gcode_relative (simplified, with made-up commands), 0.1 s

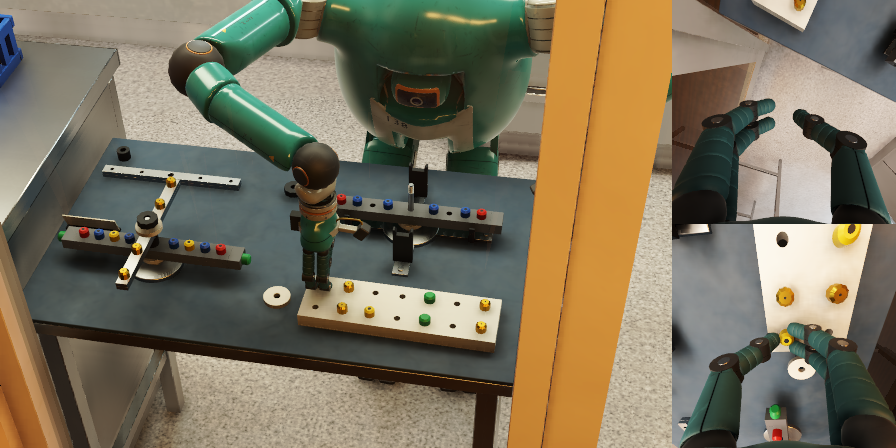R 577 -103 43, -1 0 -100, 100 -3 -1, 8, tips 0 -13 146, 12 12 148, -12 13 147. L 555 296 151, 4 0 -100, -94 -34 -3, 19, tips 0 19 145, 12 -17 147, -12 -17 146. Base. Camera 1830 212 1303, -73 -17 -66, -19 98 -4

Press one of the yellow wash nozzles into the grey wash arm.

T1 G91 G1 X0.0 Y0.0 Z0.0 A0.0 B0.0 C0.0 S0.0
T1 M100 (thumb) 0.0 3.4 -1.6
T1 M100 (index) 0.0 -2.6 -2.3
T1 M100 (middle) 0.0 -2.5 -1.6
T2 G91 G1 X0.0 Y0.0 Z0.0 A0.0 B0.0 C0.0 S19.0
